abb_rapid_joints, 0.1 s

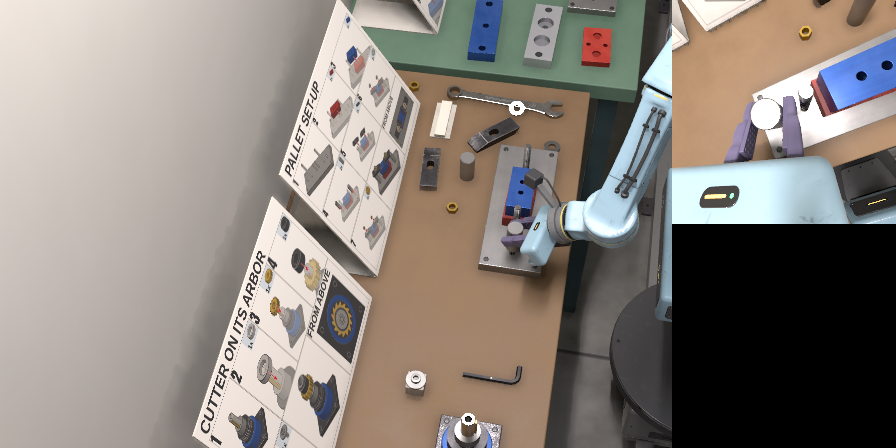R joints -20 19 34 127 -107 67 -66, 460 239 81, 77 -21 -60, -25 -97 1, 27. Torso joints 445. Base. Camera 419 1350 1617, 19 -56 -81, -97 -22 -7
MoveAbsJ [-19.7,19.3,34.0,127.0,-106.6,66.6,-65.6], vmax, fine, tool0;
g_MoveTo 27.1;
Set_torso [444.7];
Set_base [0.0,0.0,0.0];

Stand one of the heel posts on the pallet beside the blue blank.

MoveAbsJ [-19.7,19.4,33.9,127.1,-106.8,66.7,-65.3], vmax, fine, tool0;
g_MoveTo 0.0;
Set_base [0.0,0.2,0.0];
